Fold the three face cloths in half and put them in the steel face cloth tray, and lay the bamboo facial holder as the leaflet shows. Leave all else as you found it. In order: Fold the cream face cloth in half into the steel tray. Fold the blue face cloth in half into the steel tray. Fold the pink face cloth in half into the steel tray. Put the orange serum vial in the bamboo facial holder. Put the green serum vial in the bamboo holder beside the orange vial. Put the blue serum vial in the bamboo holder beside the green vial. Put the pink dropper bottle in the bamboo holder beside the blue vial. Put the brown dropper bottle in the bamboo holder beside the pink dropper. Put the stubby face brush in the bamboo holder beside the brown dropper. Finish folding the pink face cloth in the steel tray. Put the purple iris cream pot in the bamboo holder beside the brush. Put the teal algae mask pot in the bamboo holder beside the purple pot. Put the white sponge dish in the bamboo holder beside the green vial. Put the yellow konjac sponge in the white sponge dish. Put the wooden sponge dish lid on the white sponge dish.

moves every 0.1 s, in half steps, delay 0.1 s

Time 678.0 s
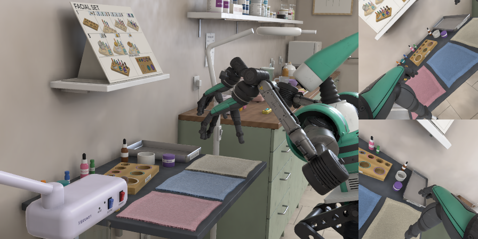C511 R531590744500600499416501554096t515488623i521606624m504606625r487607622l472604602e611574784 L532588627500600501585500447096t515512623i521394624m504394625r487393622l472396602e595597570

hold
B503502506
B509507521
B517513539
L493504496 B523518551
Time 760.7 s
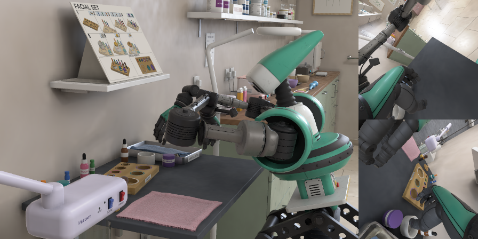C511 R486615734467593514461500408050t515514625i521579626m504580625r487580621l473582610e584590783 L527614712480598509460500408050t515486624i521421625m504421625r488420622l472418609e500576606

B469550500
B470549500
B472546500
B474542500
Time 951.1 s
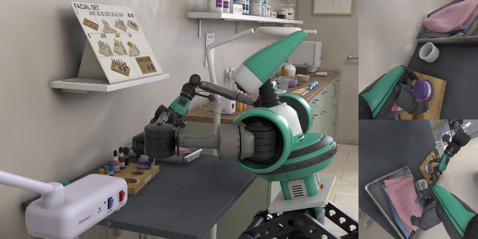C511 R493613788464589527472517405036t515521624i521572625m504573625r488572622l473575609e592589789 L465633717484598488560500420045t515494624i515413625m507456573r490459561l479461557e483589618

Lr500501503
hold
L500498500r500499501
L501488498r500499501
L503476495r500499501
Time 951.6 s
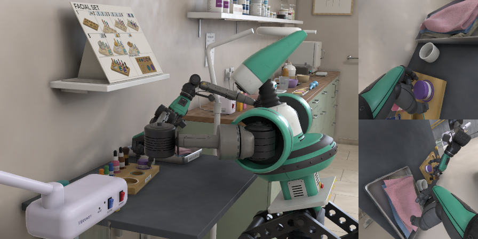C511 R493613788464589527472517405036t515521624i521572625m504573625r488572622l473575609e592589789 L465632717484598488560500420045t515494624i515413625m507456574r490460565l478461560e483588618

L502468492
L498466486
L495470479497502501500
L494474472
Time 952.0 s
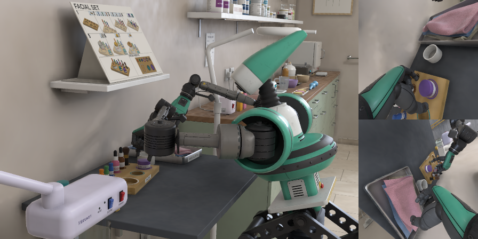C511 R493613788464589527472517405036t515521624i521572625m504573625r488572622l473575609e592589789 L465626715484598488560500420045t515494624i515413625m507456574r490460566l478461560e483586616

L492476462499504502500
L488478453499504502500
L484482447498504504500
L482484444498506504500e507490445
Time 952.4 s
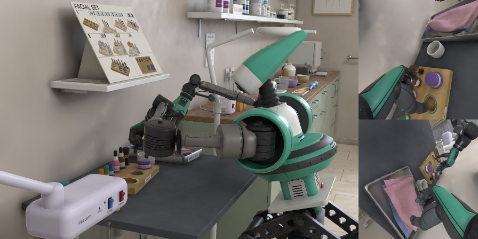C511 R493613788464589527472517405036t515521624i521572625m504573625r488572622l473575609e592589789 L463621706482598487558500418045t515494624i515413625m507456574r490460566l478461560e483585609

L480486438496506503500
L477486435496506503500
L474488435498506504500
L470490435498508504500
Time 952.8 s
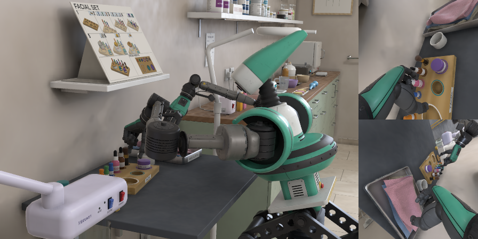C511 R493613788464589527472517405036t515521624i521572625m504573625r488572622l473575609e592589789 L458618693479597486554500416045t515494624i515413625m507456574r490460566l478461560e485584597

L466492435496508503500
L462492438496510503500
L457494438498510504500
L453496438498510504500e523496455
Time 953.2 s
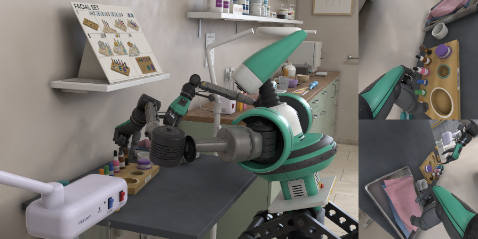C511 R493613788464589527472517405036t515521624i521572625m504573625r488572622l473575609e592589789 L450617680476596486548500412045t515494624i515413625m507456574r490460566l478461560e489585585

L453496438498512504500
L454496441498512504500
L454498441498510504500
L452498444498510504500
